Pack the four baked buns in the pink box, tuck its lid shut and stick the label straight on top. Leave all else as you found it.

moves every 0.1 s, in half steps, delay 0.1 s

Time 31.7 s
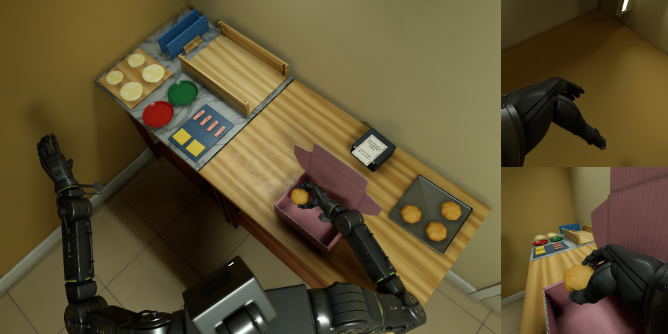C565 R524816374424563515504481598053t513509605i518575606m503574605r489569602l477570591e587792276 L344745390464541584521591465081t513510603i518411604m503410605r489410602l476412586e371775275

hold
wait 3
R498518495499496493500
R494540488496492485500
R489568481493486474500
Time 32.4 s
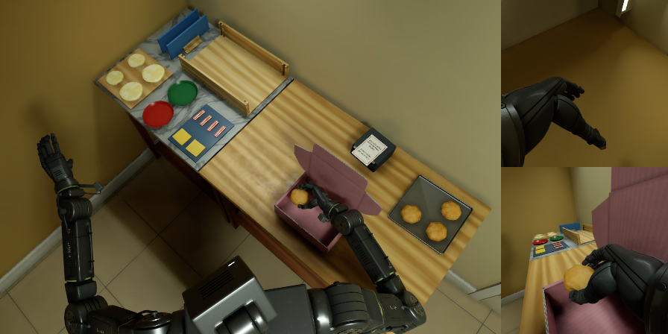C565 R524818374425564514502481598053t513509605i518575606m503574605r489569602l477570591e587792277 L344745390464541584521591465081t513510603i518411604m503410605r489410602l476412586e371775275

R486586478489484468500
R485588477491484469500
R485580480493488474500
R488566483494492481500
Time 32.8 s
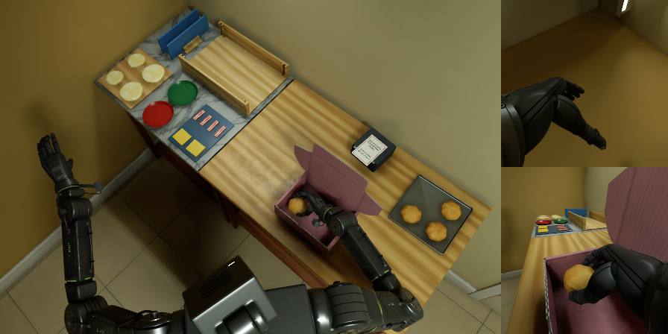C565 R522831371435576505491487599053t513509605i518575606m503574605r489569602l477570591e586793279 L344745390464541584521591465081t513510603i518411604m503410605r489410602l476412586e371775275

R491550487495494487500
R496534489t499497500i500502500m500502500r500503501l500503500
Rt499491500i500506500m500507500r500510501l500507499
Rt500487500i500509500m500509500r500514500l500513497
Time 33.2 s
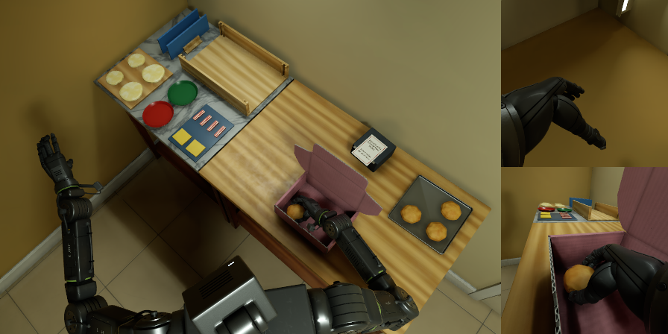C565 R521840369441581501487490599056t513507605i518576606m503575605r489571603l477572591e584795280 L344745390464541584521591465081t513510603i518411604m503410605r489410602l476412586e371775275

Rt500489500m500507500r500512499
R501500498
hold
Rm500501500
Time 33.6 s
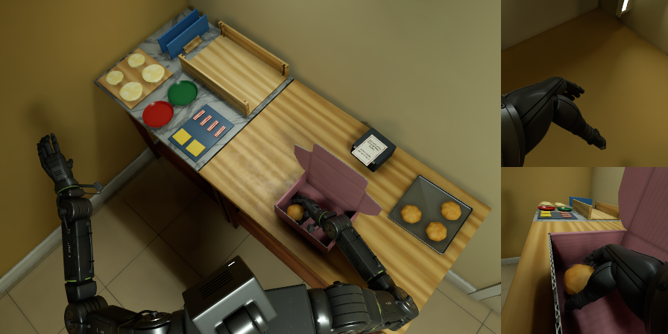C565 R521840368441581501487490599076t512495605i518584606m503583606r489585602l477584588e584795280 L344745390464541584521591465081t513510603i518411604m503410605r489410602l476412586e371775275

hold
R502486501501502503500
R506460505504504506500
R512430512506508514500
R520402519509512527500
